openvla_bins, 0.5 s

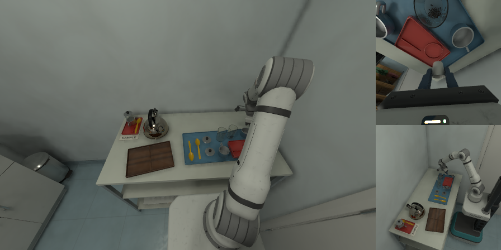R 405 35 775, 30 82 49, 61 -56 57, 32. Base. Camera 1571, 0 -69 -72

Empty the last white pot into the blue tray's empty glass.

42 108 144 170 72 156 68 128 128 128
